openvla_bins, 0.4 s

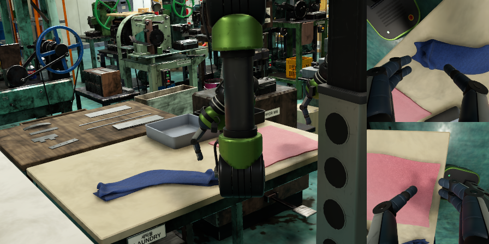R 449 1 1558, 3 95 33, 67 22 -71, 41, tips 0 -30 145, 12 28 146, -12 28 147. L 89 101 1356, 0 95 31, -99 -5 15, 62, tips 0 40 146, 12 -39 146, -12 -39 147. Base. Camera 581, -7 -95 -29

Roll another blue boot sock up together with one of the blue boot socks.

128 128 128 128 128 128 82 128 128 128 128 128 128 128 128 128 132 159 135 128 128 128 126 128 128 128 128 128 128 128 128 128 128 128 128
